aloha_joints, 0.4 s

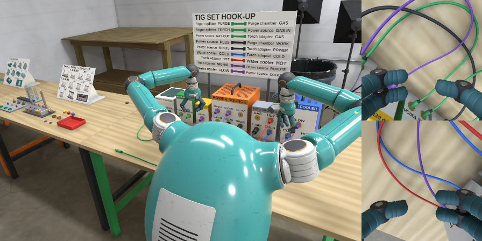R joints 115 59 -67 105 96 -102 34, 497 -131 175, 9 -9 -99, 79 62 2, 32, tips 0 -25 130, 12 24 130, -12 24 130. L joints 118 93 -81 106 99 -91 -5, 501 364 174, 10 9 -99, -71 70 0, 31, tips 0 25 130, 12 -24 130, -12 -24 131. Torso joints 395. Base. Camera -608 -303 762, 74 50 -44, 53 -85 -7
[2.053, 1.615, -1.418, 1.842, 1.725, -1.584, -0.091, 0.25, 0.000, 0.025, 0.130, 0.012, -0.024, 0.130, -0.012, -0.024, 0.131, 2.012, 1.027, -1.162, 1.832, 1.668, -1.772, 0.600, 0.25, 0.000, -0.025, 0.130, 0.012, 0.024, 0.130, -0.012, 0.024, 0.130, 0.395, 0.000, 0.000, 0.000]

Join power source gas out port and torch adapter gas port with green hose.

[2.042, 1.754, -1.426, 1.863, 1.740, -1.619, 0.074, 0.25, 0.000, 0.025, 0.129, 0.012, -0.024, 0.130, -0.012, -0.024, 0.130, 2.057, 1.031, -1.180, 1.922, 1.761, -1.786, 1.005, 0.25, 0.000, -0.025, 0.130, 0.012, 0.024, 0.131, -0.012, 0.024, 0.131, 0.395, 0.000, 0.000, 0.000]
